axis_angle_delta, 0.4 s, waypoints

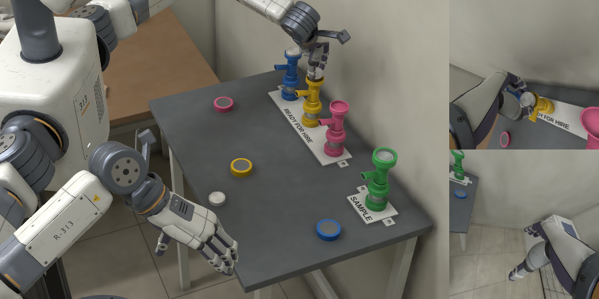R 400 -330 319, 0 0 -100, 100 0 0, 96, tips 15 -12 123, 21 106 124, 4 106 125, -13 107 122, -28 104 102. L 577 434 179, 0 0 -100, -30 -95 0, 33, tips 16 -21 125, 24 -69 126, 6 -70 125, -10 -43 56, -22 -41 51. Base. Camera 561 -1046 1186, -11 74 -66, 99 14 -1

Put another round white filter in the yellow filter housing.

right position: 0.0 0.0 0.0
left position: 0.2 0.0 -0.3; gripper: 1.8; thumb: 0.1 -1.3 -0.2; index: -0.1 0.7 -0.1; middle: 0.0 0.6 -0.2; ring: 0.0 0.1 0.0; little: 0.0 0.0 0.0
base: 0.0 0.0 0.0
